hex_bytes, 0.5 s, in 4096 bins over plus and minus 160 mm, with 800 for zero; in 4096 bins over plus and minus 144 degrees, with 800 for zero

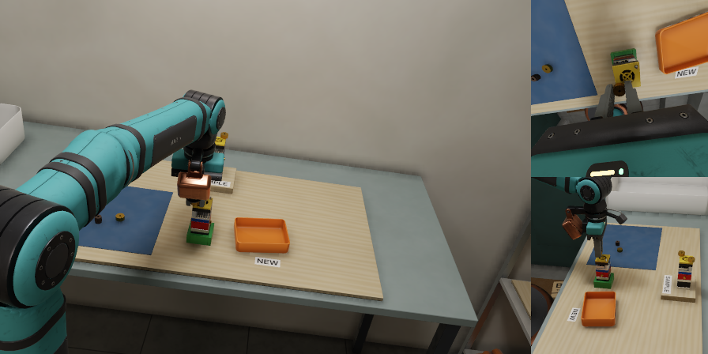R -69 700 976, 0 100 0, 100 0 1, 20. Camera 1652, 7 53 84, 99 -13 0

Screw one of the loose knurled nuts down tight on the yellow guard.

7FF7F77F18027FF800AF9
